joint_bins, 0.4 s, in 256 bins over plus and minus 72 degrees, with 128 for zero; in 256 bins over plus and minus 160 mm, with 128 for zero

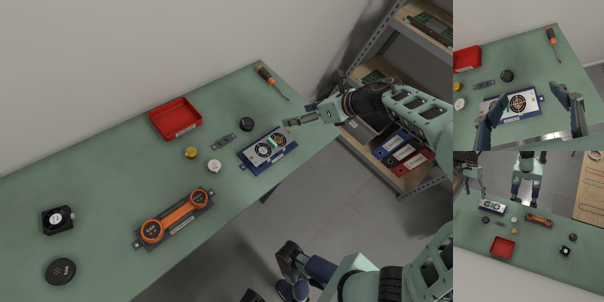R joints -21 19 -70 114 -120 -45 -76, 494 -272 131, 56 -7 -83, -12 -99 0, 102. Torso joints 254. Base. Camera 366 335 722, 27 -47 -84, -71 -68 15

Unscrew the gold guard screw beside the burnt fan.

141 159 131 92 103 86 160 61 128 128 128 128
